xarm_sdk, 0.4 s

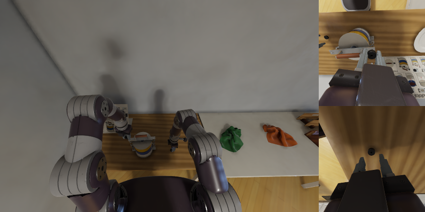R 433 -121 68, -2 -1 -100, 99 12 -2, 44. L 415 221 281, -1 0 -100, 21 98 0, 26. Base. Camera 26 -1 956, 72 -1 -70, -2 -100 0
right.set_servo_cartesian([432.8, -121.2, 67.8, -179.1, 0.2, 97.0])
right.set_gripper_position(394)
left.set_servo_cartesian([414.6, 221.0, 281.4, -179.9, -0.8, 167.9])
left.set_gripper_position(233)
base.move(0.0, 0.0, 0.0)

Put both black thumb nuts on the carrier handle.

right.set_servo_cartesian([431.5, -118.5, 31.6, -179.1, 0.2, 97.0])
right.set_gripper_position(366)
left.set_servo_cartesian([414.5, 221.1, 281.4, -179.9, -0.8, 168.0])
left.set_gripper_position(0)
base.move(-0.1, 0.0, 0.0)
